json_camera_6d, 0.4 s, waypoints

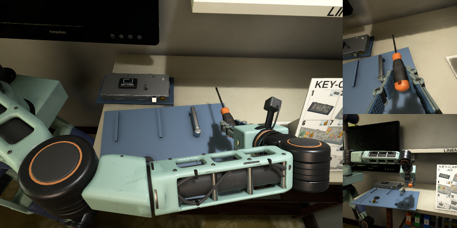R 177 34 587, -10 -15 98, 99 -8 9, 32. Base. Camera 613, 3 -59 -81
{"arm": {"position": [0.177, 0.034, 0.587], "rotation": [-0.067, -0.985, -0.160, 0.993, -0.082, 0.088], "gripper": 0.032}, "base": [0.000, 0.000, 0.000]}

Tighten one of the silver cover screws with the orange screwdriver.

{"arm": {"position": [0.177, 0.034, 0.587], "rotation": [-0.067, -0.985, -0.160, 0.993, -0.082, 0.087], "gripper": 0.000}, "base": [-0.037, -0.006, 0.000]}
